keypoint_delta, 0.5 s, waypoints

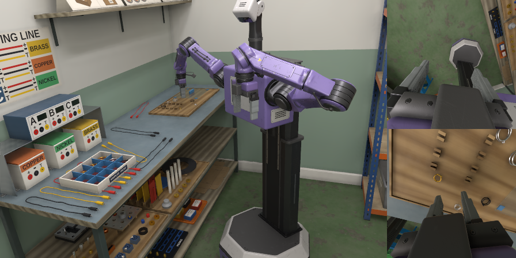R -123 620 2192, 0 100 -1, -17 1 99, 41. L 161 412 1155, 0 100 0, -47 0 88, 94. Base. Camera 714, -3 37 93, 100 8 0

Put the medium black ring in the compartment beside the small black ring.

R534519608466501506533500498 L500500500500500500500500500 B500500500
